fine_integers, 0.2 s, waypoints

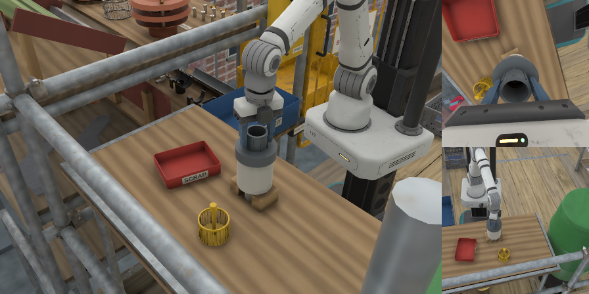R 551 145 215, 0 -1 -100, -98 17 -1, 60. Camera 1071 851 866, -40 -68 -61, -86 52 -1
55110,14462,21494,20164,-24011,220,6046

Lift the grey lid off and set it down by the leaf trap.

55088,14332,21556,25351,-18231,-178,5087
